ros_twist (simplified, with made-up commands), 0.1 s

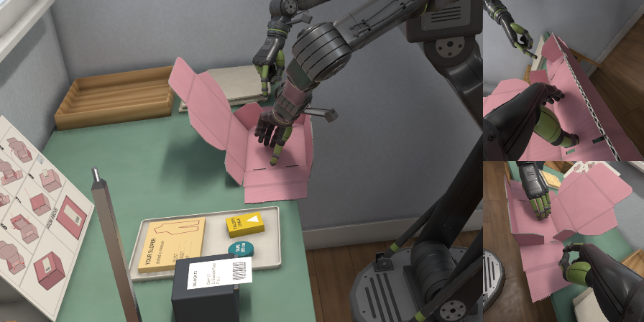R 387 -248 859, -11 7 -99, 74 67 -4, 0, tips 33 78 95, 29 110 121, 5 40 64, -9 38 59, -22 38 55. L 425 38 798, 41 -2 -91, -1 100 -3, 83, tips 15 2 124, 21 -96 126, 4 -96 125, -12 -97 122, -28 -96 107. Base. Camera 416 1632 1598, 5 -89 -46, -99 1 -14

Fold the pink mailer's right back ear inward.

right_twist: {linear: {x: 0.004, y: -0.080, z: 0.034}, angular: {x: 0.22, y: -0.33, z: 0.50}}
right_gripper: {position: 0.000}
right_thumb: {thumb_x: 0.000, thumb_y: 0.000, thumb_z: 0.000}
right_index: {index_x: 0.000, index_y: 0.000, index_z: 0.000}
right_middle: {middle_x: 0.000, middle_y: 0.000, middle_z: 0.000}
right_ring: {ring_x: 0.000, ring_y: 0.000, ring_z: 0.000}
right_little: {little_x: 0.000, little_y: 0.000, little_z: 0.000}
left_twist: {linear: {x: 0.000, y: 0.000, z: 0.000}, angular: {x: 0.00, y: 0.00, z: 0.00}}
left_gripper: {position: 0.082}
left_thumb: {thumb_x: 0.000, thumb_y: 0.000, thumb_z: 0.000}
left_index: {index_x: 0.000, index_y: 0.000, index_z: 0.000}
left_middle: {middle_x: 0.000, middle_y: 0.000, middle_z: 0.000}
left_ring: {ring_x: 0.000, ring_y: 0.000, ring_z: 0.000}
left_little: {little_x: 0.000, little_y: 0.000, little_z: 0.000}
cmd_vel: {linear: {x: 0.000, y: 0.000}, angular: {z: 0.00}}
